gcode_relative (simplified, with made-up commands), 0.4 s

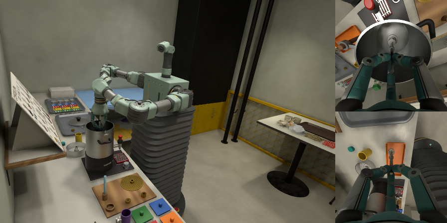R 337 -323 977, 12 -1 -99, -79 61 -10, 4, tips 0 -9 146, 9 5 146, -10 5 146. L 478 2 1029, 0 -2 -100, 8 100 -2, 4, tips 0 11 146, 8 -4 146, -8 -5 146. Base. Camera 909 1035 1573, -63 -69 -35, -77 63 12

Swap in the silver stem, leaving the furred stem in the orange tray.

T1 G91 G1 X-0.5 Y0.4 Z-0.6 A0.0 B0.2 C-0.1 S0.0
T2 G91 G1 X-0.3 Y0.3 Z-0.3 A0.1 B0.0 C-0.5 S0.0
